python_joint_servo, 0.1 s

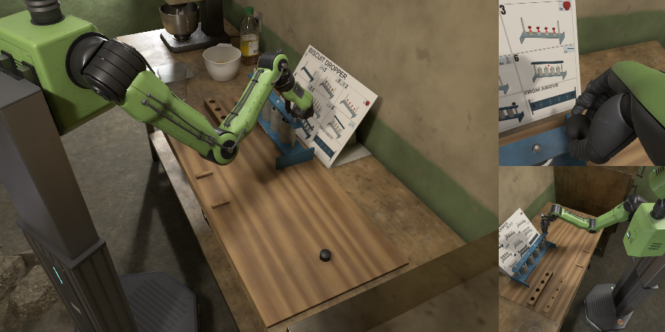R joints 30 19 95 -100 72, 599 -317 223, 24 29 -93, 34 -92 -20, 27, tips 12 25 124, 25 67 126, 6 67 124, -10 41 58. Torso joints 887. Base. Camera -378 -855 969, 60 45 -66, 60 -80 0
arm.servo_j([0.516, 0.329, 1.654, -1.740, 1.258])
arm.gripper.move(0.027)
arm.move_thumb(0.012, 0.025, 0.124)
arm.move_index(0.025, 0.067, 0.126)
arm.move_middle(0.006, 0.067, 0.124)
arm.move_ring(-0.010, 0.041, 0.058)
torso.move(0.887)
base.move(0.000, 0.000, 0.000)

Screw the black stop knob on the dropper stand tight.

arm.servo_j([0.521, 0.327, 1.647, -1.752, 1.311])
arm.gripper.move(0.032)
arm.move_thumb(0.013, 0.023, 0.124)
arm.move_index(0.025, 0.071, 0.126)
arm.move_middle(0.006, 0.071, 0.125)
arm.move_ring(-0.010, 0.040, 0.058)
